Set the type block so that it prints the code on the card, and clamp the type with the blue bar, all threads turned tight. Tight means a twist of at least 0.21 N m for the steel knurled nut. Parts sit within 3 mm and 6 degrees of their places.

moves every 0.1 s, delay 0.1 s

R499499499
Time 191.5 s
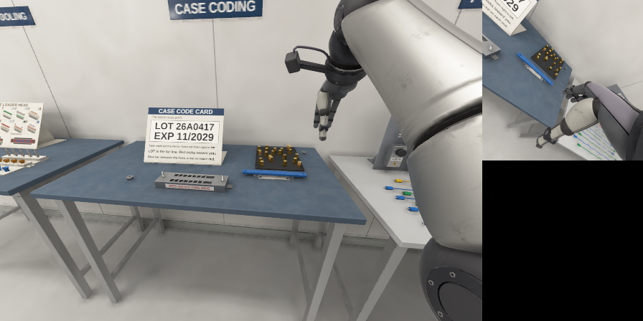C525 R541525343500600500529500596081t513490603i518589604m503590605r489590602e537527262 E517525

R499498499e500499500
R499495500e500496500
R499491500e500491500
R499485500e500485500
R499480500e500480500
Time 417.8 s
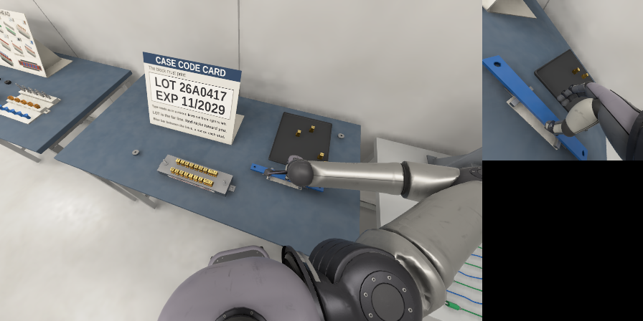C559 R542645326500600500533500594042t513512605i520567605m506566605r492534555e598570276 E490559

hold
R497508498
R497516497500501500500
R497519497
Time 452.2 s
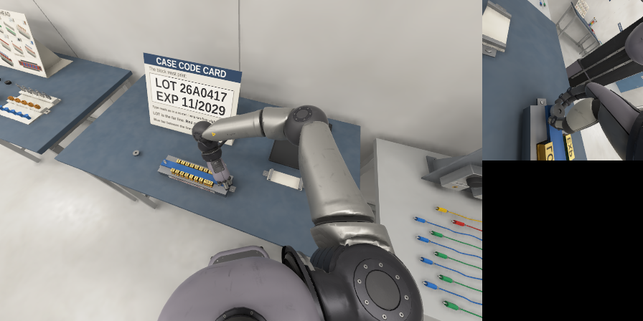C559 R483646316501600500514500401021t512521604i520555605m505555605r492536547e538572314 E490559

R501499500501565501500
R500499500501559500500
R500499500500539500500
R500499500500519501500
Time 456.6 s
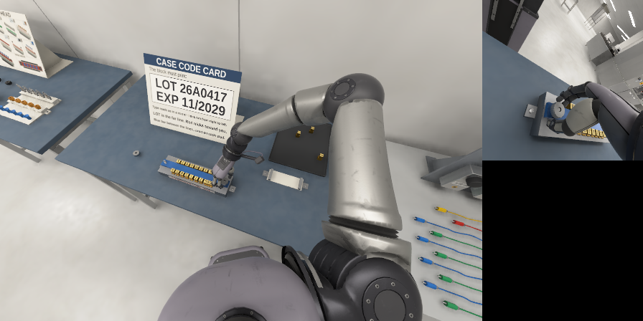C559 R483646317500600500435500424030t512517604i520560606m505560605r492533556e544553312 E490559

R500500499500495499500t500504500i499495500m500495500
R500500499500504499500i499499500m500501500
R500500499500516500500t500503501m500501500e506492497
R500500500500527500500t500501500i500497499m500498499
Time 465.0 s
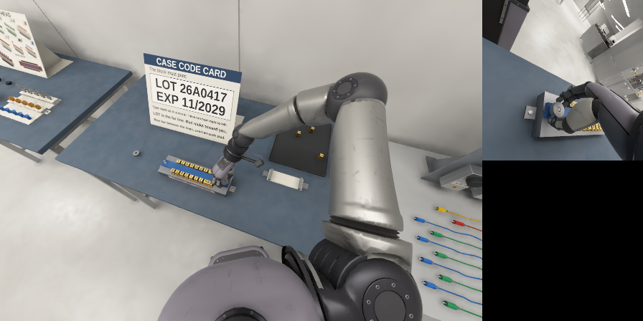C559 R483647317501600499411500454023t512522604i520558605m505557605r492533555e549550310 E490559

R500499498500565500500r500500497
R499499499500565500500m500495499
R499499499500565500500t502511498r500500498e492489497
R499499500500565500500t503511497r500500498
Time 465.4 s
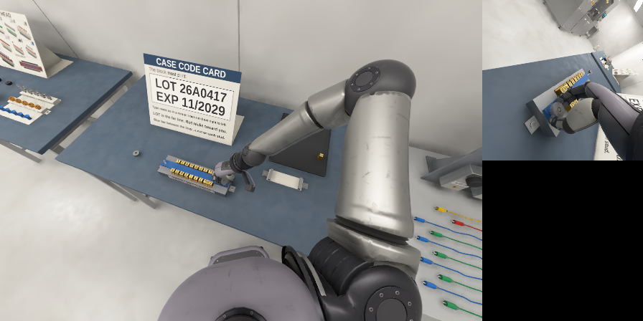C559 R482647317499600499409500541022t511522604i520557605m505556605r492533552e549543308 E490559

R500499500500565499500r500500498
R500499500500565499500e471509507
R499499499501565499500r500500498
R499499500501565499500e464519509
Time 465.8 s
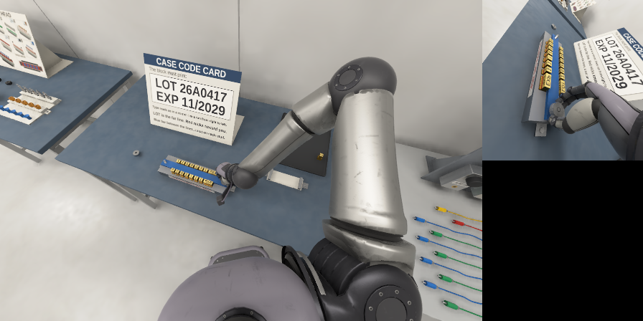C559 R483646317499600499457501590022t512522604i520557605m505556605r492533550e541545310 E490559

R499499500501565499500
R499499500500565499500r500501499
R498499500500565500500
R498499500500565500500
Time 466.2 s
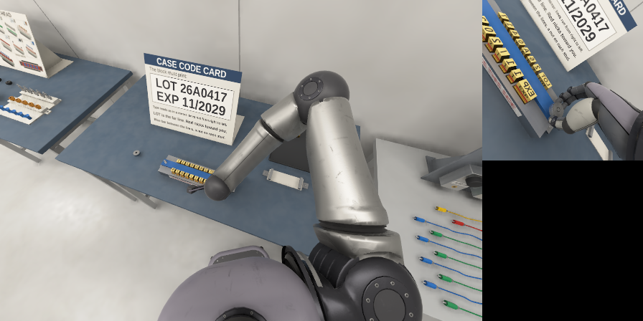C559 R483647317499600500534501594022t512522604i520557605m505555604r492534548e529553312 E490559

R498499500500566500500
R498500501500566500500m500498499r500501499e484527502
R499500501500566500500
R499500501500565500500
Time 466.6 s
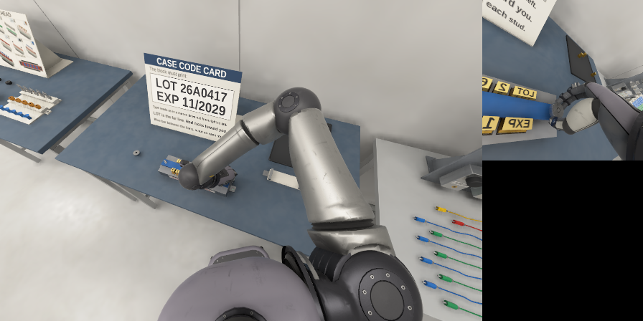C559 R483646316499600501595500531022t510521604i519556605m506555604r492535547e523562313 E490559

R499499501500565500500t504512497r500501499
R499500501500566500500
R500500501500566500500t505513497
R500499501500566501500m499497499
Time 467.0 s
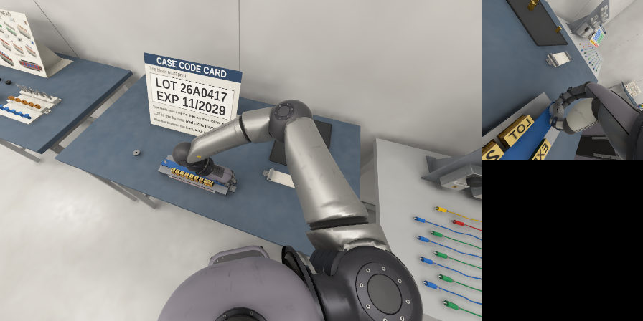C559 R483646316500600501593500463022t510522604i519556605m506555604r492536547e524568314 E490559

R500499501500566501500
R500500501500566501500
R501500501500566500500
R501500501500566500500
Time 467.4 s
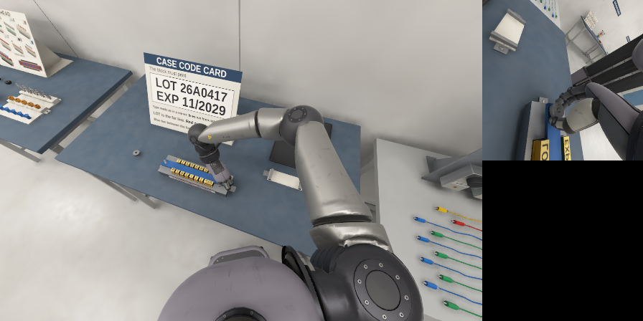C559 R483646316501600501529500404021t511522604i519557605m505555604r492536547e534572314 E490559

R501499500500566501500e551506497
R501499500500566501500
R501499500500563501500
R501499500500544501500
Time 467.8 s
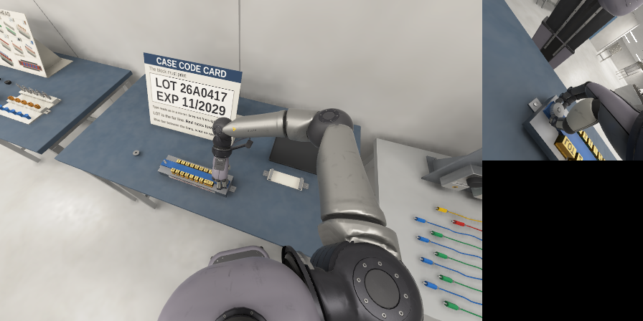C559 R483646316501600500461501408021t511523604i519557605m504556605r492536547e551573313 E490559

R500499499500523501500
Rt506511498i500495499
hold
hold
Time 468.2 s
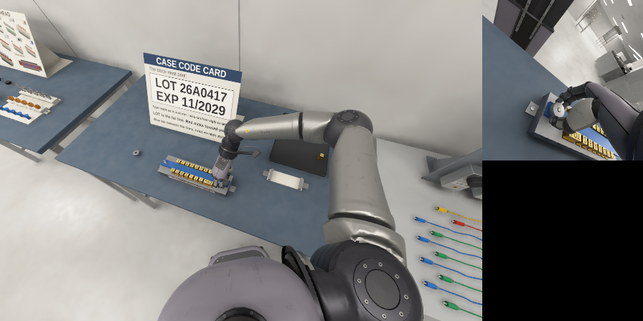C559 R483646316501600499444500417021t511523604i520557605m504556605r492536547e555572311 E490559

R500499499501497500500t504508498i499497499m500497499
R500499499501493500500t501503499i500499500m500499500
R500499499501484500500t500499500i500501500m500501500
R500500499500473501500t500498500i500502500m500502500
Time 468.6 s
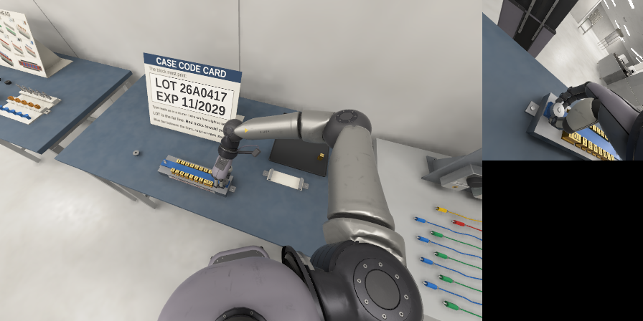C559 R483646316502600500454500411024t511521604i520557605m504557605r492536547e553572312 E490559

R500500500500459501500t500497500i500504500m500503500
R499500500500447501500t500497500m500503500
R498500500501440500500
R498499500501437500500t501498500i500501500r500499503
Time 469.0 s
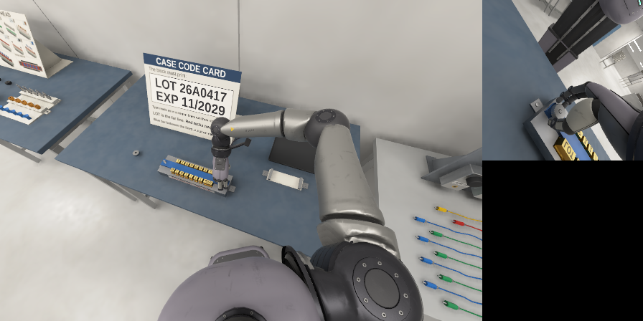C559 R483646316500600500507500400030t511518604i520561605m504560605r492536547e540573314 E490559

R498499500501437500500t501498500i500501500m501501500r500499504
R499499500500437500500m501501500r500500505
R499499499500437499500t501499500m501501500r500499505
R499499499500437499500r500499504
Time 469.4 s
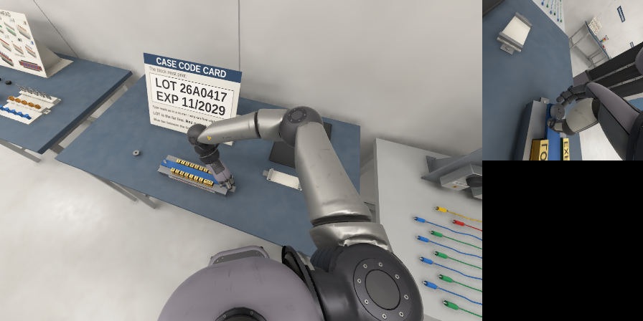C559 R483646317500600500575501434033t512517604i520562605m505561605r492535552e528571314 E490559

R499499499501437500500r500499503
R500499499500437500500r500499502
R500499499500437500500
R500499499500437500500
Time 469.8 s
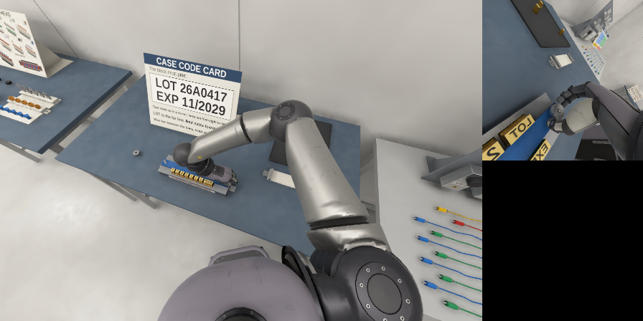C559 R483646317499600500599501516033t512517604i520562605m505562605r492534555e523565313 E490559

R499500499500438500500
R499500499500438500500
R500499499500437500500
R500499499500437500500
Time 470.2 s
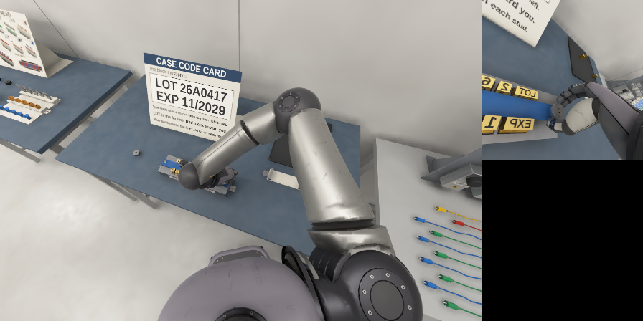C559 R483647317499600500567501574033t512517604i520562605m505562605r492533555e525557313 E490559

R500499499500437500500e525478498
R500499499500438500500
R500499499500438500500
R499499499500437500500
